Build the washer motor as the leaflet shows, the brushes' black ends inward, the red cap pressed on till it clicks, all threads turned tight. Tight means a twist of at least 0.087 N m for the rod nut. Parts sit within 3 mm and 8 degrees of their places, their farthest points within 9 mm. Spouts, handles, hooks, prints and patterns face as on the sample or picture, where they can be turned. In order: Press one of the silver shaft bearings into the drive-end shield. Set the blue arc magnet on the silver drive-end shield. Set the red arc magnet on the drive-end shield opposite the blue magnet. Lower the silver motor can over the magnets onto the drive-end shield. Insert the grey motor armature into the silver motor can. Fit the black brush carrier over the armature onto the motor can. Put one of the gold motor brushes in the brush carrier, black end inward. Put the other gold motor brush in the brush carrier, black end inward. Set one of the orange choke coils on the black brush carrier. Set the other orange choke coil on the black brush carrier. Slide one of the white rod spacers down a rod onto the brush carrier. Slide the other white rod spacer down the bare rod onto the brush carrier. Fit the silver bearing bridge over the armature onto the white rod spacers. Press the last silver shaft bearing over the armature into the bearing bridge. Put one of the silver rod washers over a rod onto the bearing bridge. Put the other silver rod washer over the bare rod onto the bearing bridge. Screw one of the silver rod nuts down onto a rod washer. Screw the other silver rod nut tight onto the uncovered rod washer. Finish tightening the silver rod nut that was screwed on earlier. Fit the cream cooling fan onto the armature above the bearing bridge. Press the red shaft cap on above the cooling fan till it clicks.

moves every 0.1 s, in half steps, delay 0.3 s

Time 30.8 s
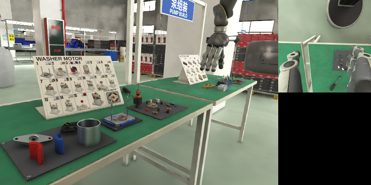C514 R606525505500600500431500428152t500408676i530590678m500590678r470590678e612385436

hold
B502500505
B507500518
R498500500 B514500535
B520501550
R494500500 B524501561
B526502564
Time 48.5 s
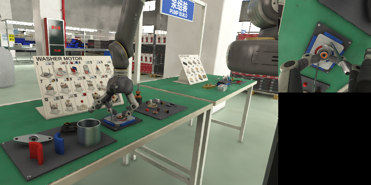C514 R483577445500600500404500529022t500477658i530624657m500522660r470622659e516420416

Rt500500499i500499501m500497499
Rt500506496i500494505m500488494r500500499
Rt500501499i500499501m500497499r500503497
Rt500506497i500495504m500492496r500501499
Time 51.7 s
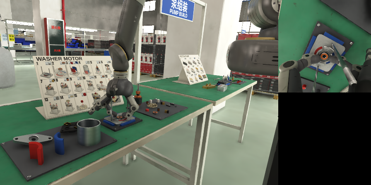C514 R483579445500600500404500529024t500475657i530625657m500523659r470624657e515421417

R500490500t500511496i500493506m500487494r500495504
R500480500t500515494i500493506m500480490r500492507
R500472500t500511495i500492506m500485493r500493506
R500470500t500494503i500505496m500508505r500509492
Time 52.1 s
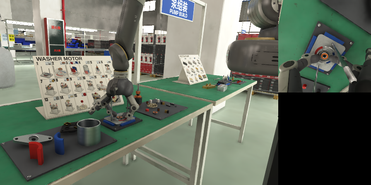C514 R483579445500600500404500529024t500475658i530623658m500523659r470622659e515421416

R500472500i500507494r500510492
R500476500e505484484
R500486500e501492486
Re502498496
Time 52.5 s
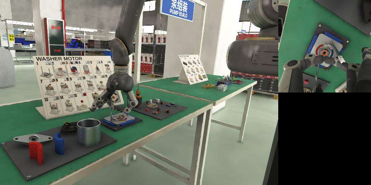C514 R483573445500600500404500529005t500483655i530619661m500512655r470617664e517417415

hold
hold
hold
Rt500498503m500503503
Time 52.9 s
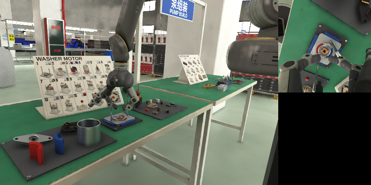C514 R483570445500600500404500529022t500476658i530624657m500521660r470624657e518415413

R500500500t500484514m500517514
Rt500462521m500542521
Rt500445517m500557516
Rt500446506m500551505
Rt500466499m500532497
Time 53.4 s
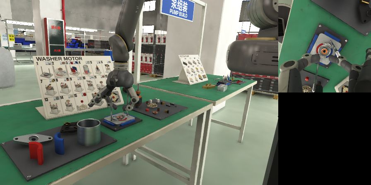C514 R483570445500600500404500529029t500473662i530624657m500525664r470625657e518415413

Rt500480496
hold
hold
R500496500t500507499m500491500
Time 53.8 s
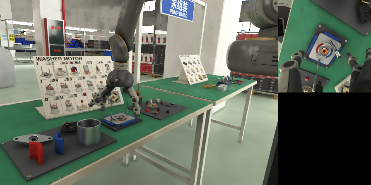C514 R483570445500600500404500529146t500415678i530624657m500585680r470625657e518415413

R500490500t500512499m500488500
R502482500t500510499m500488500
R502476500t500509499m500489500
R500466500t500508500m500489500
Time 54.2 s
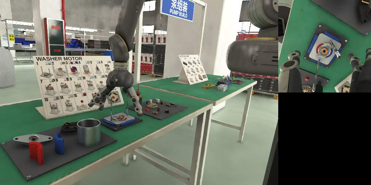C514 R483570445500600500404500529152t500409677i530624657m500588678r470625657e518415413

R500458498500498500500t500508500m500489500
R500454498500494500500t500507500m500489500
R498452496500490500500t500507500m500489500
R493454490500488500500t500507500m500488500
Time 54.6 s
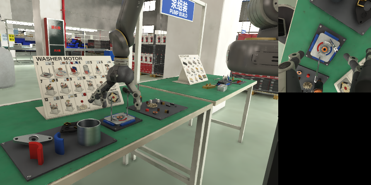C514 R483565445500600500404500529126t500422676i530624657m500572678r470625657e521411411

R491456484500488500500t500508500m500488500
R487460481500490500500t500509500m500488500
R485464477500490502500t500509500m500488500
R480470469500488502500t500509500m500488500
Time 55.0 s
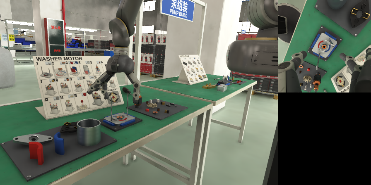C514 R482554444499600500403499523105t500430676i530624657m500559678r470625657e526404408

R478476465500488500500t500509500m500488500
R476484463500488500500t500510500m500488500
R476488461500486500500t500509500m500488500
R476494459500486502500t500510500m500488500
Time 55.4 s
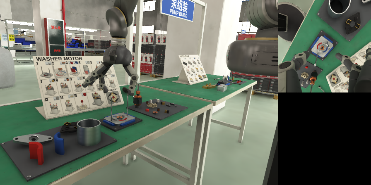C514 R479546439498600500401498514082t500439676i530624657m500545678r470625657e530399404

R474498459500486502500t500511500m500487500
R474500459500486502500t500512500m500494500
R474500461500488502500t500512500m500494500
R476500461500488500500t500513500
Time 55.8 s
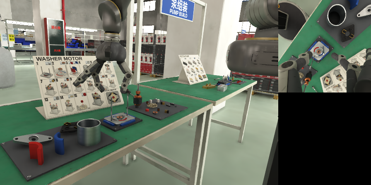C514 R474543430497600500400497504058t500449676i530624657m500531678r470625657e531398400

R476498459500486500500t500513500e491506476
R474500459500486502500t500514499
R476500457500486502500t500504498i500499501m500494498r500499501
R476500459498486502500t500511496i500495504m500481493r500495504
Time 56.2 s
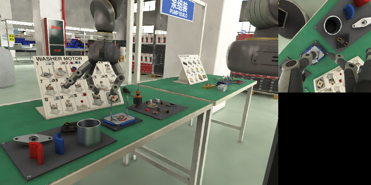C514 R468543421497600500400497494037t500462677i530624657m500523678r470625657e529399396

R474500459498486502500t500502499i500501500m500498499r500500499
R474500461500486502500t500510498i500497503m500490496r500497503
R474500459500486502500t500500502i500503498m500511504r500503497
R476500459500486502500t500500502m500509503
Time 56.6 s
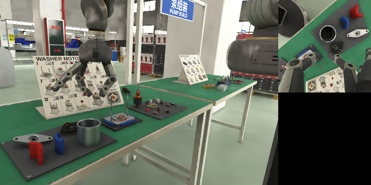C514 R462543412496600499402496483020t500473675i530623658m500516676r470624658e528401392

R476500461500486502500
R476500461498486502500
R474500459498486502500r500503497
R474500459500488500500r500503497
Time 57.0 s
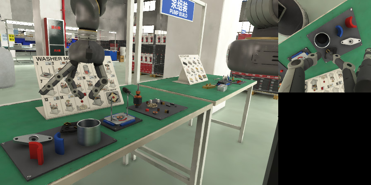C514 R456543403495600499404495473016t500477675i530624657m500517677r470622660e526402389

R476502459500488500500r500503497
R476504461498488502500r500503497
R476506461498488502500r500503497
R476512461500488502500
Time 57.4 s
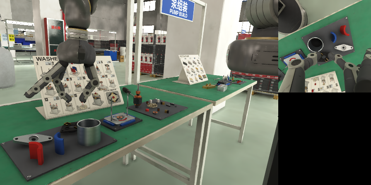C514 R451543394494600498407494463022t500476676i530625657m500521678r470619662e524405386

R476518463500488502500
R478526467500488502500
R483532475498488502500r500506495
R489538481498490502500
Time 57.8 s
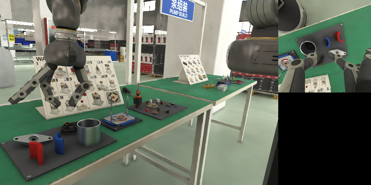C514 R445545385494600497411493454022t500476676i530625657m500521678r470616664e521408383

R493542488500492502500e482530493
R498544494500494500500r500505496e484528495
R498538498r500505496e484524501
R500532502r500505496e488518501
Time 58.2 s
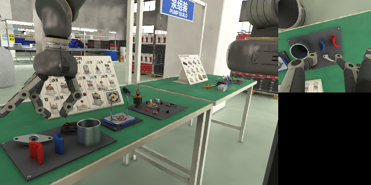C514 R441552379493600496416492447022t500476676i530625657m500521678r470617663e517414382

R502526502r500504496
R500516500
R500510500
hold
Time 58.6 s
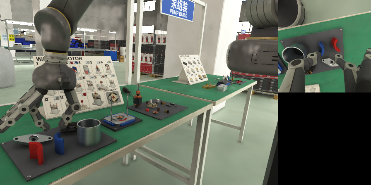C514 R441561379494600496417492445022t500476676i530625657m500521678r470622660e514420381

hold
hold
R500506500500498502500
R500516500500496502500
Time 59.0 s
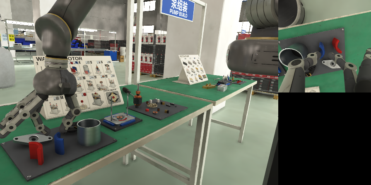C514 R441563379493600496417492445022t500476676i530625657m500521678r470624657e513422381

R500524502500496500500
R500524502
R500522500498498500500
R500518500
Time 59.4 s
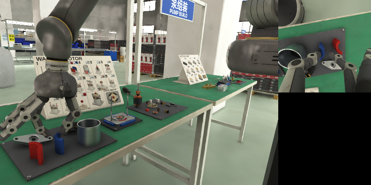C514 R441566379493600496418491443022t500476676i530625657m500521678r470624657e512423382

R500512500
R500508500
R500504500
hold
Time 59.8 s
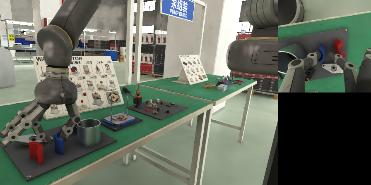C514 R441570379493600495419491442022t500476676i530625657m500521678r470624657e510426383

Rt500505500m500496500
Rm500495500
Rt500506500m500495500
Rt500506500m500495500
Rt500505500m500495500
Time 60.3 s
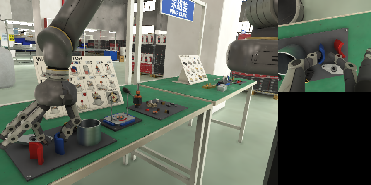C514 R441571379493600495419491442021t500477676i530625657m500521678r470624657e510427383

R500500500t500506500m500495500
Rt500501500m500494500
Rt500505498i500499501m500492497r500499501
Rt500510495i500495504m500484492r500494505
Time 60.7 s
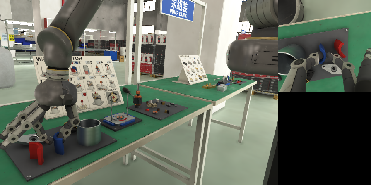C514 R441571379493600495419491442008t500483676i530625657m500515678r470624657e510427383

Rt500515493i500491508m500479489r500493506
Rr500492506
Rt500515493i500492506m500479490r500492506
Ri500492506r500492506
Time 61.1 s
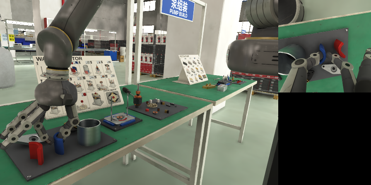C514 R441571379493600495419491442005t500484676i530624658m500512678r470623658e510427383

Rt500515494i500492506r500492505
Ri500492505r500492505
Ri500495503r500492505
Ri500498501r500492505
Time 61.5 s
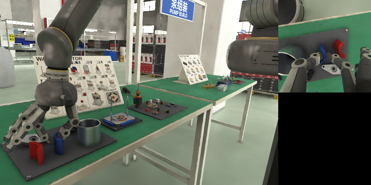C514 R441571379493600495419491442003t500485676i530613666m500512678r470613666e510427383

Ri500496502r500492505
Ri500495503r500492504
hold
R500492500i500496502r500496502
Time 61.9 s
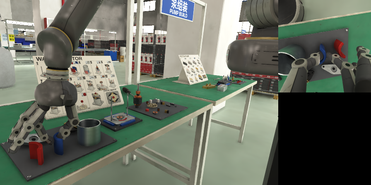C514 R441571379493600495419491442003t500485676i530606671m500512678r470604672e510427383

R502482500
R502464500502506500500
R500446502502512500500i500498501r500498500
R502424504500518500500
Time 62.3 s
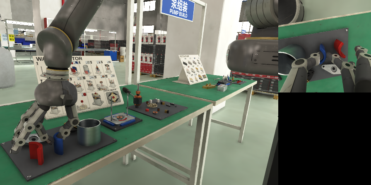C514 R441571379493600495419491442003t500485676i530601674m500512678r470597675e510427383

R507410510500524498500
R509404520500530498500
R514406527502532498500
R520414543502534498500
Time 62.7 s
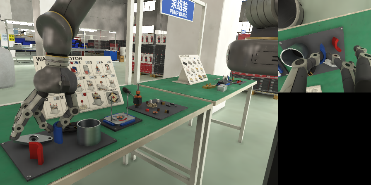C514 R441560379492600496414491449003t500485676i530599675m500512678r470594676e514419381

R529426558500534496500e540454504
R536452574500534496500
R541476584500536496500
R541492588500536496500
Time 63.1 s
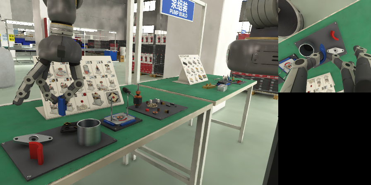C514 R444539385492600498405492471003t500485676i530598675m500512678r470594676e524406381

R541498586500534498500
R543500588502534498500
R543500586500536498500
R543500588500536498500
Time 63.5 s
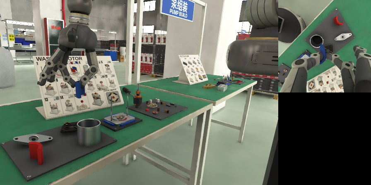C514 R453532403494600499400494498003t500485676i530598675m500512678r470594676e530399385

R543500588500534496500
R543500590500534496500
R543506590500534498500e497502524
R543522586500534498500
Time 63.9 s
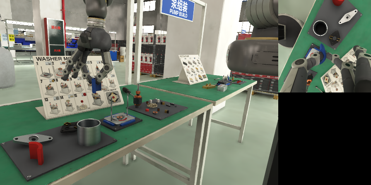C514 R462533422495600501403495525003t500485676i530598675m500512678r470594676e532397391

R541542578500532498500
R530568560500530498500
R518584541500528498500
R509588520502520500500
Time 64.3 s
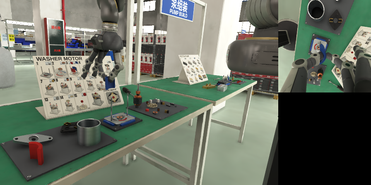C514 R472535441497600501413497549003t500485676i530598675m500512678r470594676e531398397

R502582504502510500500
R500566498500504500500
R500550500
R500532500500500502500
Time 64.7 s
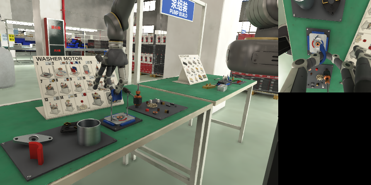C514 R476552451499600501425498566003t500485676i530598675m500512678r470594676e522408405

R500518498
R500506498
hold
hold
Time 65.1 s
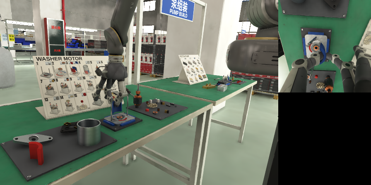C514 R476564451499600501426499568003t500485676i530598675m500512678r470594676e517415408

hold
R502502498502498502500
R504506496504496506500
R504508496504498506500
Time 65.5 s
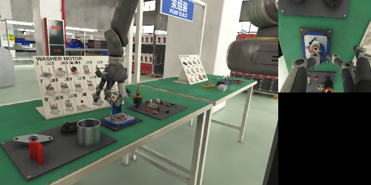C514 R476565451499600501426498568003t500485676i530598675m500512678r470594676e517416408

R502508498
R500508498
R502504498
R504502496
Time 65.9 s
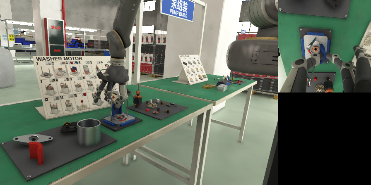C514 R477567451496600504425494566003t500485676i530598675m500512678r470594676e517415409

R506500496
R504502496
R502504498
hold
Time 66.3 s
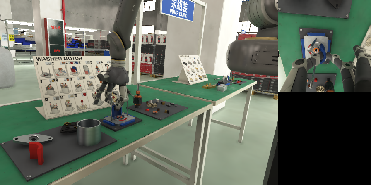C514 R477568450496600504425494566003t500485676i530598675m500512678r470594676e517416409

hold
R500502500t500511495i500499500m500484493
Rt500504499m500494498
Rt500499500i500501500m500501500
Rt500498500i500501500m500502500
Rt500497500m500503500
Rt500496500m500504500
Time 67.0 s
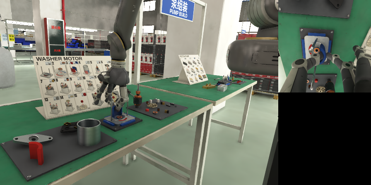C514 R478568450495600504425494566005t500485676i530597675m500513678r470594676e517416409

Rt500496500i500503498r500504498
Ri500510494r500511495
Ri500515491r500520489
Ri500519487
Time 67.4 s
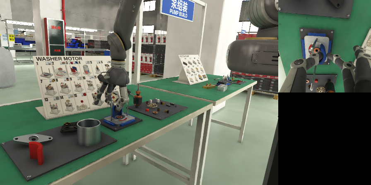C514 R478569450496600504425494566012t500481676i530599675m500517678r470594676e517416409

Ri500514490r500515490
Ri500511491r500511492
R500496500i500507494r500509493
R502488500r500507495
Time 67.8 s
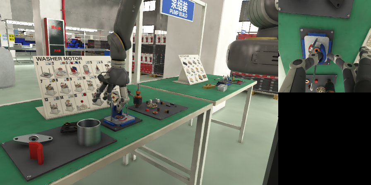C514 R478569450496600504425494566015t500479676i530615665m500518678r470612666e517416409

R502476500t500497500m500504500
R500458500500496500500
R498442496500492500500i500501499m500503500r500501499e523466477
R489430483500482500500
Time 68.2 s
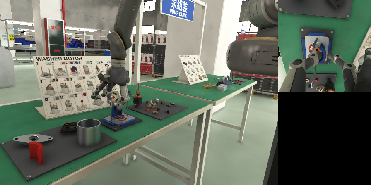C514 R478567450496600504425494566015t500479676i530623658m500518678r470623658e517415409

R480426465500470500500
R473436447500466498500
R468454438500466498500
R464470434500466500500
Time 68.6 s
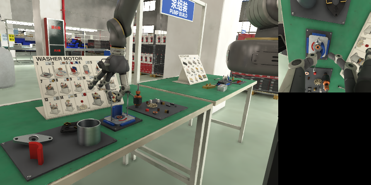C514 R476553447494600503419494558021t500477676i530624657m500521678r470625657e523407404

R462478434500466500500
R464482436500464500500
R464486436500464500500
R466492436500466500500
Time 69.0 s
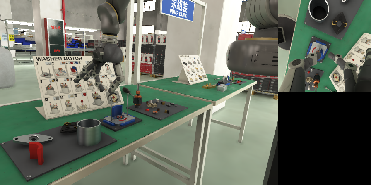C514 R469544433494600502406494535022t500476676i530625657m500521678r470625657e528401398

R464496436500466500500
R466498436498466502500
R466498438498466502500
R466498438500466500500e489510479
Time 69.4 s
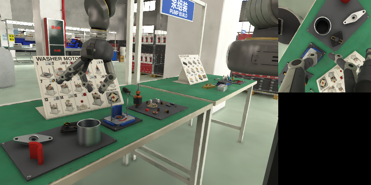C514 R461541419494600501401494508022t500476676i530625657m500521678r470625657e528400393

R464500438500466500500e487514477
R466504438500466502500
R466506438498466502500
R466508438498466500500
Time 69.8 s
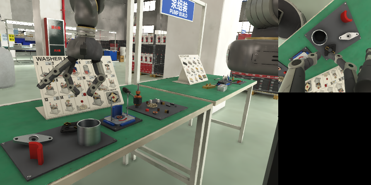C514 R453541405494600499402493481022t500476676i530625657m500521678r470625657e526402389

R464512438500466500500
R464516436500466502500
R466520434498466502500
R466528438498466502500
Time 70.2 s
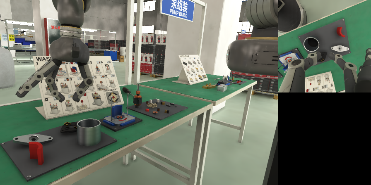C514 R446543391494600497410493456022t500476676i530625657m500521678r470625657e523406386

R467538440500466502500
R471550448500470500500
R478554459498472500500
R487552475498476502500
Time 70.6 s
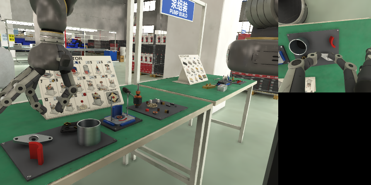C514 R438548377494600495425492434022t500476676i530625657m500521678r470625657e518413383

R493546488498482502500
R496534494498488502500
R498522498500494502500
hold
